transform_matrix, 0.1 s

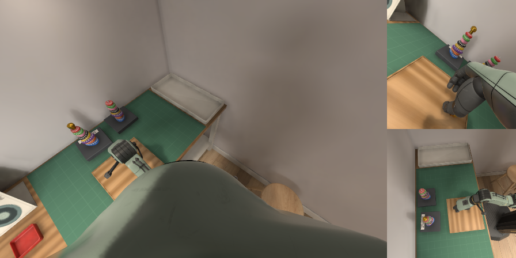R 407 317 74, 0 0 -100, 71 71 0, 38, tips 19 28 149, 30 85 150, 8 85 150, -13 49 79. Base. Camera 99 -9 780, 53 -7 -84, -13 -99 0
matrix: -0.707 0.708 0.002 0.407 0.708 0.707 -0.002 0.317 -0.003 0.000 -1.000 0.074; gripper: 0.038; thumb: 0.019 0.028 0.149; index: 0.030 0.085 0.150; middle: 0.008 0.085 0.150; ring: -0.013 0.049 0.079
base: 0.000 0.000 0.000

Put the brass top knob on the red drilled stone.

matrix: -0.704 0.711 0.001 0.408 0.711 0.704 -0.002 0.314 -0.003 -0.001 -1.000 0.073; thumb: 0.019 0.028 0.148; index: 0.031 0.085 0.150
